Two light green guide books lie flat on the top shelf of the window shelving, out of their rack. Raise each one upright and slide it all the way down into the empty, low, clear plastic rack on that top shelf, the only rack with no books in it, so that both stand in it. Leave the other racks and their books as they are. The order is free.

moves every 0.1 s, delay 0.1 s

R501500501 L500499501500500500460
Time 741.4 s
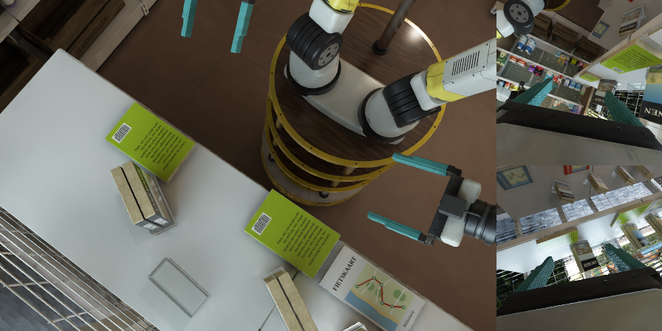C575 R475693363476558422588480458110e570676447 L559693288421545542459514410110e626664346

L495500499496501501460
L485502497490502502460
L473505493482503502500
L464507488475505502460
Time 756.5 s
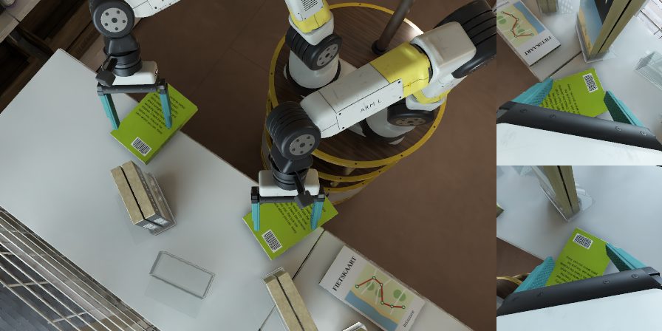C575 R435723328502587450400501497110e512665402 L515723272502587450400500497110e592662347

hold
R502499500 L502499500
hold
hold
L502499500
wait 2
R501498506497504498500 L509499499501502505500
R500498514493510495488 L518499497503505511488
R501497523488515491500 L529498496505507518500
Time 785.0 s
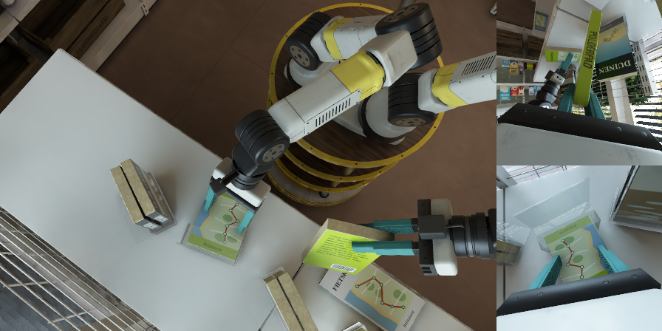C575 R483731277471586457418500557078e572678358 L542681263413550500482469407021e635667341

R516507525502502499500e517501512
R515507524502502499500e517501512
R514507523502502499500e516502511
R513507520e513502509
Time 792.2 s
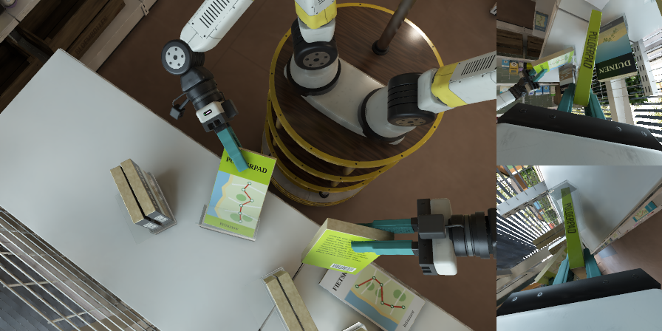C575 R494718302550529418512591540021e523662407 L541681263413550500482469407021e635667342

R497485494511499496500
R498484492511500496500
R497484491511500496500
R497484490511500496500
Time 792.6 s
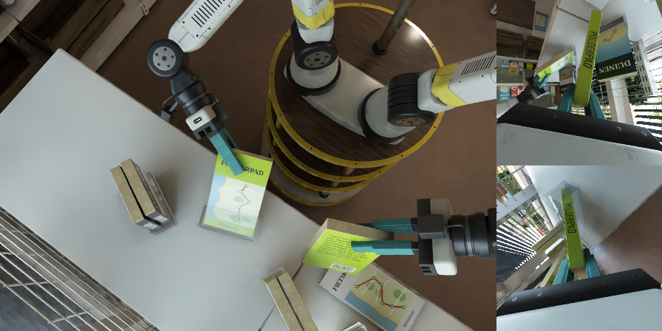C575 R492713299553541426516581556021e520663406 L541681263413550500482469407021e635667342

R496485489511501496500
R497486488511500495500
R497486488511500495500
R496487487512500496500e469511487
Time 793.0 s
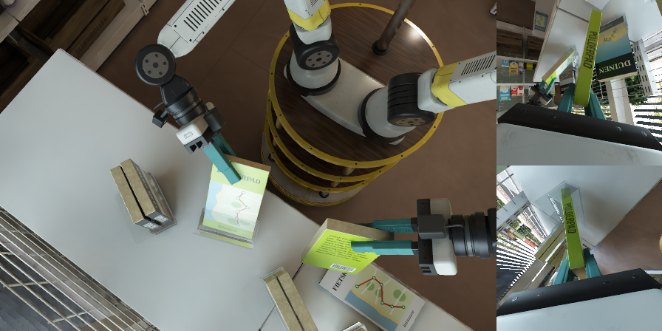C575 R491706294556551435520568571021e511665403 L541681263413550500482469407021e635667342

R496488487512500496500
R495489486511501496500
R496490486511501496500
R497491488509500496500
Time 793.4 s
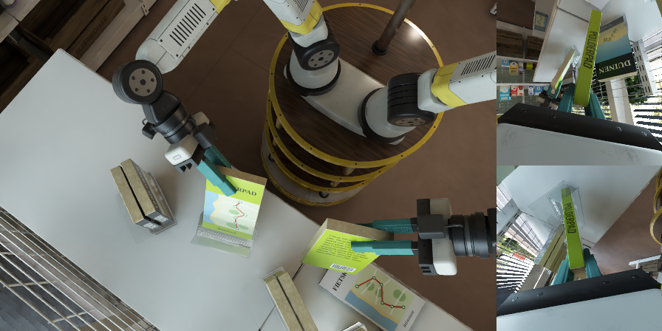C575 R489702287559560446523551583021e499670396 L541681263413550500482469407021e635667342

R497494491507500497500
R499497496504500498500
hold
hold
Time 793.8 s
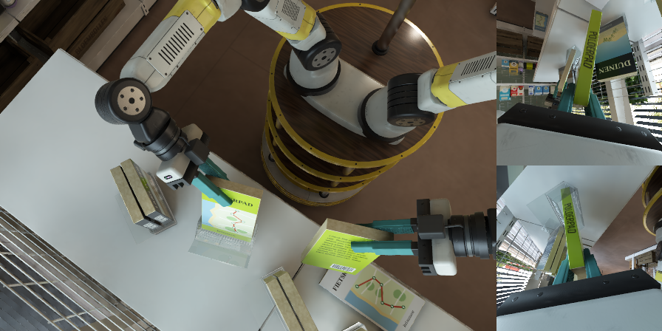C575 R487699283561564454525539588021e492675387 L541681263413550500482469407021e635667342

R501498501
hold
R500499500
R500499499501500499500
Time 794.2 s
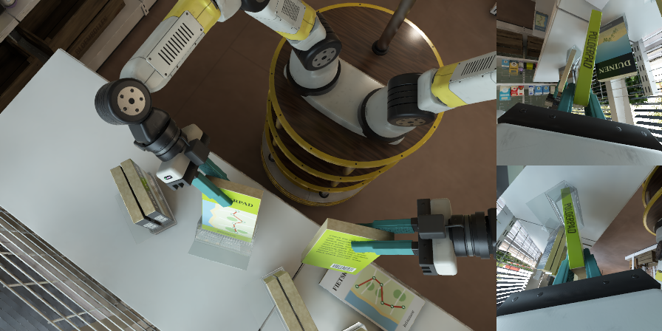C575 R487699283561564454525540588021e492675387 L541681263413550500482469407021e635667342

R499498497503500499500
R498498495504500499500
R498498493503500499500
R498498493503500498500
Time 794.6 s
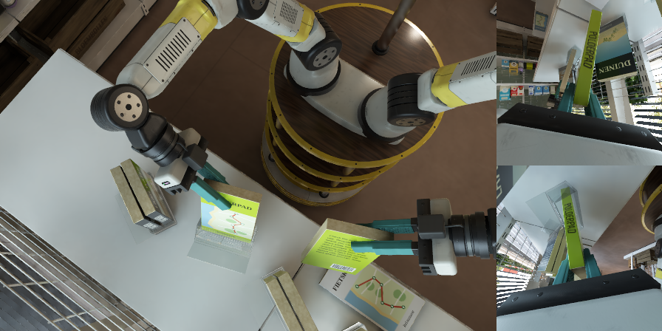C575 R487699281562565457525536590021e490677383 L541681263413550500482469407021e635667342

R499498495504502498500
R500498496504503498500
R502498500504504499500
R502500503504506499500
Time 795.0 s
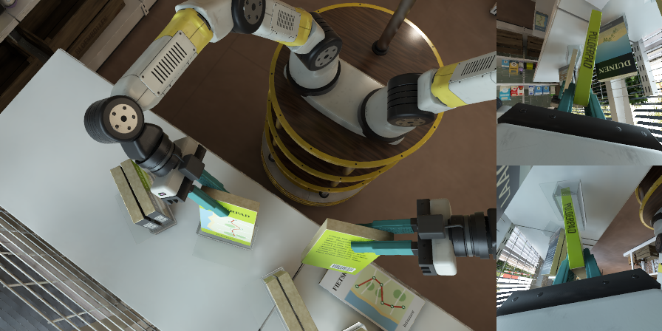C575 R486699278563566459528529591021e488680377 L541681263413550500482469407021e635667342

R503500505504507498500
R503500506504508498500
R502499504504507498500
R501499503504506498500
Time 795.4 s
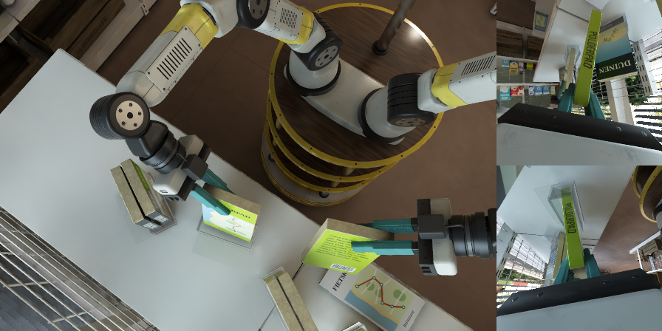C575 R487699279560568458538522590021e491677380 L541681263413550500482469407021e635667342

R499499500504505498500
R498499498504503498500
R498499498
hold
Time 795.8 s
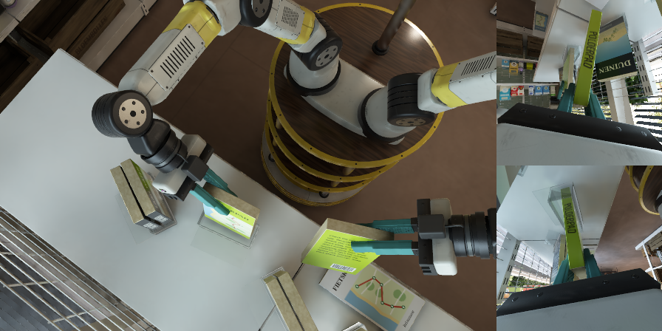C575 R487699279559569458545515588021e491678379 L541681263413550500482469407021e635667342

R500499501
hold
hold
R498498495502499499500
R495498489504498498500
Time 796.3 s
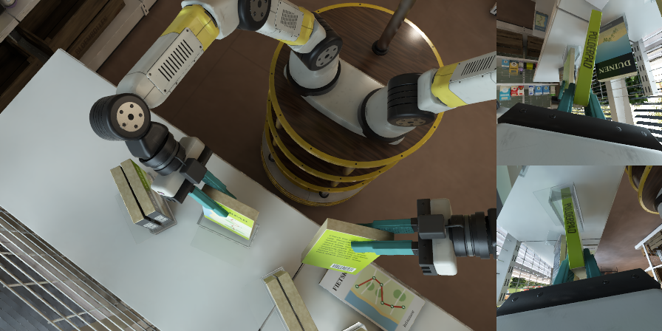C575 R486699278559569458545514588021e491678378 L541681263413550500482469407021e635667342

R494499485504498497500 L500499501
R493500486504499496500
R495501490504500497500
R497502493503500498500
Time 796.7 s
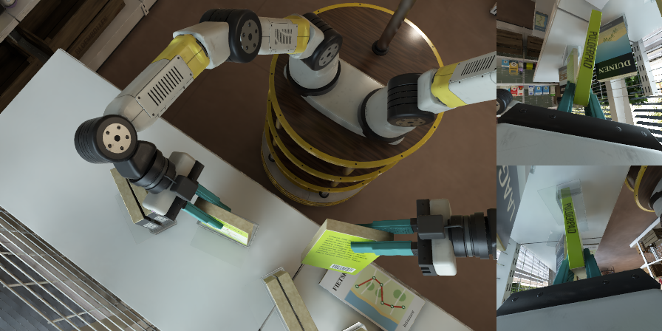C575 R483699272563570465544506590021e486688362 L541681263413550500482469407021e635667342

R499502497
R501503500500500500519
R501501502500500500500
R501500502
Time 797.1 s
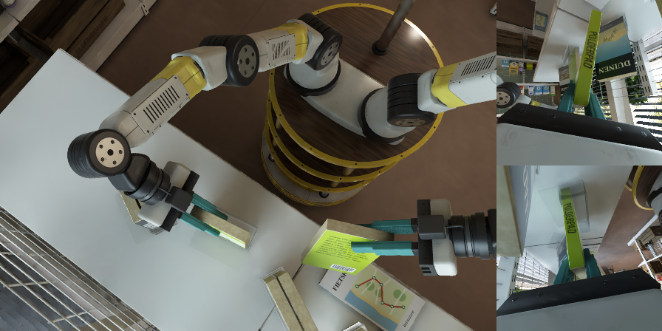C575 R482700269563570467544503590021e485694355 L541681263413550500482469407021e635667342

hold
hold
hold
hold
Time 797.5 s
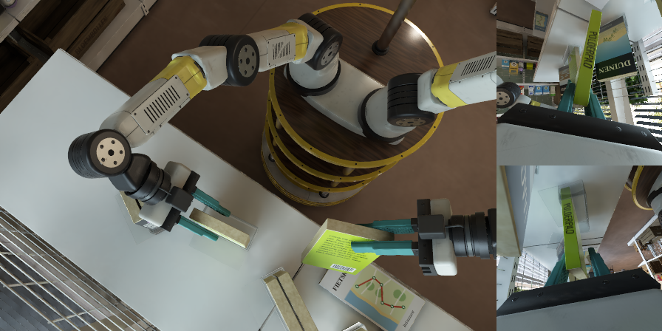C575 R483700269564570467544503590040e485694355 L541681263413550500482469407021e635667342

hold
hold
hold
R501500503
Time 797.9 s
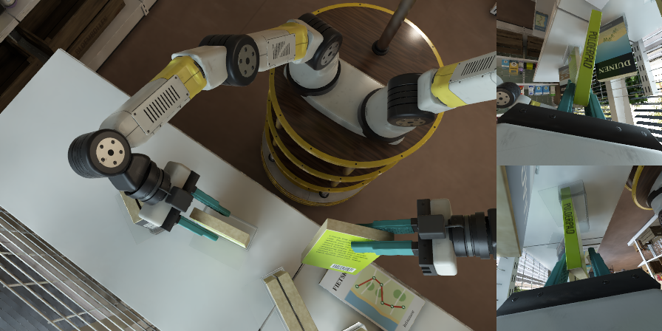C575 R483700269564570467544503590040e485694355 L541681263413550500482469407021e635667342

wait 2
R501500502
hold
R501499502500500500510
R501494501497500501500
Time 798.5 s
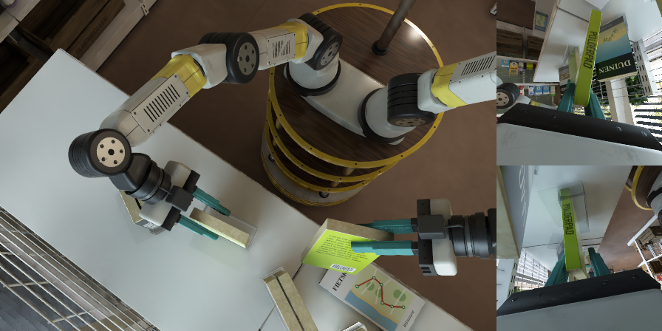C575 R483701270564570467544503590040e485693356 L541681263413550500482469407021e635667342

R501488501494500503500
R500480502491500505500
R500474501489500506500
R501469501487500507500
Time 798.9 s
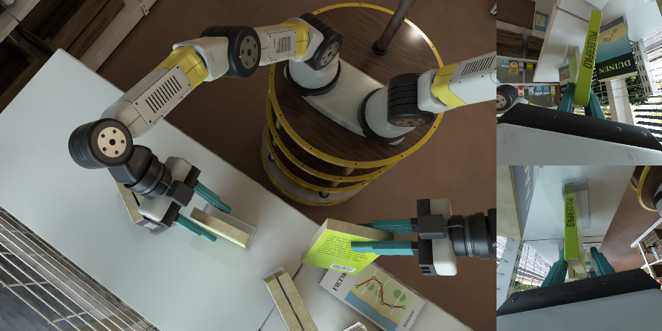C575 R482696269561569461543512589050e486690359 L541681263413550500482469407021e635667342

R501467503486500508510
R501471511487498511500
R499477518488495515500
R498483525488493519500
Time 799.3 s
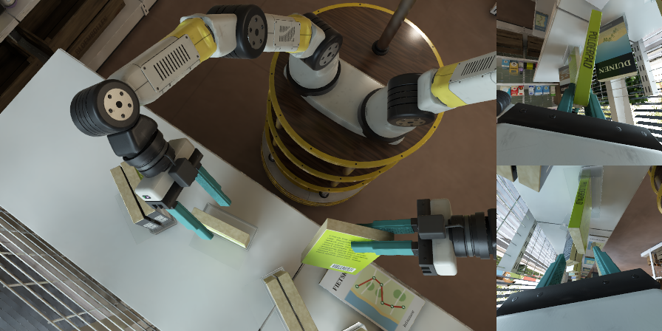C575 R482682271553567448539535585060e490683367 L541681263413550500482469407021e635667342

R497488530488491522500
R495492533488490524500
R492497533489491525500 L499498503
R490504534490491526500 L491498509500502500500
